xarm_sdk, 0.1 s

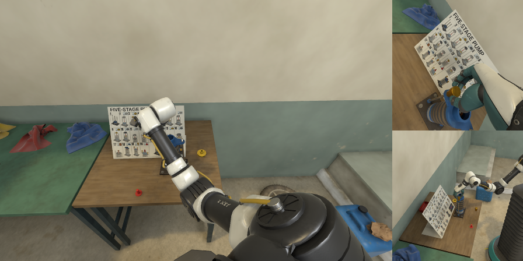R 591 -298 244, 0 0 -100, 98 -18 0, 19, tips 15 29 124, 24 63 125, 7 64 125, -10 42 56, -22 42 51. Base. Head -42 41. Camera 56 -60 756, 57 -50 -65, -67 -75 0
arm.set_servo_cartesian([590.7, -298.0, 243.9, -179.8, 0.3, 79.4])
arm.set_gripper_position(171)
arm.move_thumb(15.3, 29.2, 124.2)
arm.move_index(23.7, 63.3, 125.3)
arm.move_middle(6.7, 63.5, 125.5)
arm.move_ring(-10.3, 41.5, 56.5)
arm.move_little(-21.8, 41.6, 51.1)
base.move(0.0, 0.0, 0.0)
head.move(-41.7, 40.6)

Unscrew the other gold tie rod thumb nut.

arm.set_servo_cartesian([591.2, -297.2, 243.9, -179.6, 0.0, 109.4])
arm.set_gripper_position(39)
arm.move_thumb(16.3, 46.2, 119.1)
arm.move_index(22.9, 54.9, 123.3)
arm.move_middle(6.3, 55.0, 122.3)
arm.move_ring(-10.2, 43.4, 55.6)
arm.move_little(-21.3, 41.3, 51.6)
base.move(0.0, -0.1, 0.0)
